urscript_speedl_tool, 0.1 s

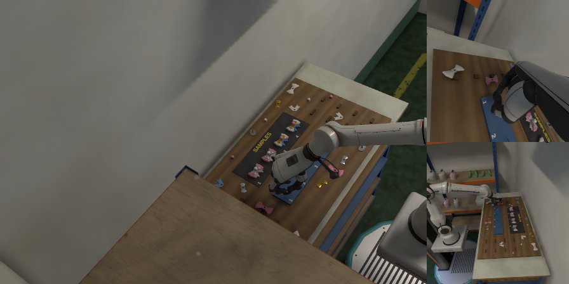R 96 1426 853, -6 100 -1, -99 -6 -16, 0, tips 25 55 153, 26 77 156, 10 64 89, -14 60 80, -31 59 73. Base. Camera 2332, -9 79 61, 99 12 0

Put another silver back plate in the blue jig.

speedl(in_tool([-0.093, -0.098, -0.003, -0.02, 0.02, -0.67]), a=5)
rq_move(255)
set_thumb([0.000, 0.000, 0.000])
set_index([0.000, 0.000, 0.000])
set_middle([0.000, 0.000, 0.000])
set_ring([0.000, 0.000, 0.000])
set_little([0.000, 0.000, 0.000])
set_base([0.000, 0.000, 0.00])
